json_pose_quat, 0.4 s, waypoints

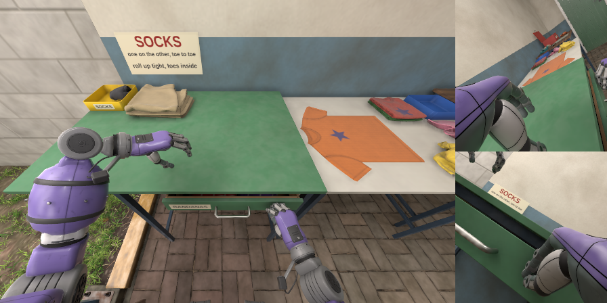R 378 -155 733, 70 19 -69, 67 18 72, 0, tips 15 42 123, 22 51 126, 4 48 125, -12 48 121. L 475 152 913, 19 -36 -91, -42 81 -41, 51, tips 15 -14 125, 21 -80 125, 4 -80 126, -13 -80 122. Base. Head 0 48. Camera 174 0 1282, 67 0 -74, 0 -100 0
{"right": {"position": [0.378, -0.155, 0.733], "rotation": [0.238, 0.561, 0.729, 0.311], "gripper": 0.000, "thumb": [0.015, 0.042, 0.123], "index": [0.022, 0.051, 0.126], "middle": [0.004, 0.048, 0.125], "ring": [-0.012, 0.048, 0.121]}, "left": {"position": [0.475, 0.152, 0.913], "rotation": [0.051, -0.233, 0.950, -0.204], "gripper": 0.051, "thumb": [0.015, -0.014, 0.125], "index": [0.021, -0.080, 0.125], "middle": [0.004, -0.080, 0.126], "ring": [-0.013, -0.080, 0.122]}, "base": [0.000, 0.000, 0.000], "head": [-0.001, 0.837]}

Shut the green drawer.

{"right": {"position": [0.391, -0.156, 0.733], "rotation": [0.240, 0.564, 0.727, 0.309], "thumb": [0.015, 0.043, 0.122], "index": [0.021, 0.049, 0.125], "middle": [0.004, 0.049, 0.125], "ring": [-0.013, 0.051, 0.122]}, "left": {"position": [0.476, 0.152, 0.913], "index": [0.021, -0.081, 0.125]}, "head": [-0.001, 0.835]}
